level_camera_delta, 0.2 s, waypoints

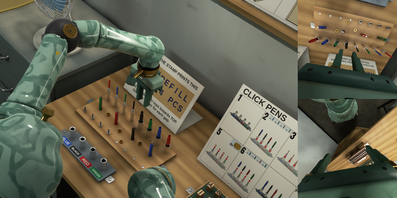R 79 915 511, 0 100 0, -21 0 98, 110. L 85 1009 1082, -2 100 -1, -63 -1 78, 28. Base. Camera 1159, 7 68 73, 99 -10 0

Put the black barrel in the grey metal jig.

R500500500 L503524502501495499500 B500500500
